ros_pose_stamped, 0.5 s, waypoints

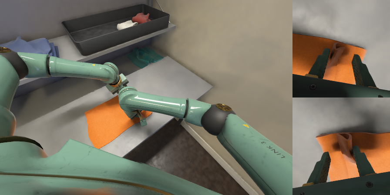R 387 130 48, 28 -7 -96, -80 54 -27, 45. L 497 286 48, 31 -2 -95, 79 -55 27, 45. Base. Head 17 54. Camera 135 22 565, 56 17 -81, 30 -96 0
right_pose: {position: {x: 0.3869, y: 0.1303, z: 0.0480}, orientation: {x: -0.469, y: 0.871, z: -0.099, w: 0.106}}
right_gripper: {position: 0.0447}
left_pose: {position: {x: 0.4975, y: 0.2862, z: 0.0481}, orientation: {x: 0.869, y: 0.469, z: 0.134, w: 0.085}}
left_gripper: {position: 0.0446}
base: {forward: 0.0000, left: 0.0000, turn_left: 0.000}
head: {pan: 0.300, tilt: 0.948}

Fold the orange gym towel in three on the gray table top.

right_pose: {position: {x: 0.3927, y: 0.1260, z: 0.0452}, orientation: {x: -0.473, y: 0.880, z: 0.024, w: 0.047}}
right_gripper: {position: 0.0517}
left_pose: {position: {x: 0.5032, y: 0.2827, z: 0.0450}, orientation: {x: 0.878, y: 0.471, z: 0.076, w: -0.038}}
left_gripper: {position: 0.0516}
base: {forward: 0.0000, left: 0.0001, turn_left: 0.000}
